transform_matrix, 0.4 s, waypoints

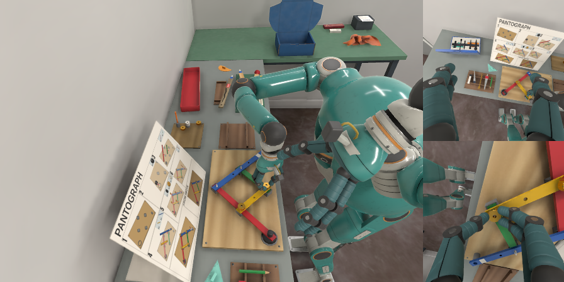R 344 79 58, 0 0 -100, 96 28 0, 14, tips 0 -16 145, 12 15 146, -12 16 147. L 379 376 435, 68 -2 -74, 3 -100 6, 126, tips 0 75 145, 12 -74 147, -12 -74 147. Base. Camera 504 652 809, 3 -73 -68, -100 2 -6
right matrix: -0.281 0.960 -0.002 0.344 0.960 0.281 -0.001 0.079 0.000 -0.003 -1.000 0.058; gripper: 0.014; thumb: 0.000 -0.016 0.145; index: 0.012 0.015 0.146; middle: -0.012 0.016 0.147
left matrix: 0.735 0.034 0.678 0.379 0.064 -0.998 -0.019 0.376 0.675 0.058 -0.735 0.435; gripper: 0.126; thumb: 0.000 0.075 0.145; index: 0.012 -0.074 0.147; middle: -0.012 -0.074 0.147
base: 0.000 0.000 0.000

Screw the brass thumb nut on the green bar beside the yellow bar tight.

right matrix: 0.462 0.887 -0.003 0.345 0.887 -0.462 0.001 0.081 -0.001 -0.003 -1.000 0.058; gripper: 0.000; thumb: 0.000 -0.011 0.143; index: 0.012 0.011 0.145; middle: -0.012 0.010 0.145
left matrix: 0.733 0.033 0.680 0.378 0.068 -0.997 -0.025 0.376 0.677 0.064 -0.733 0.435
base: 0.000 0.000 0.001
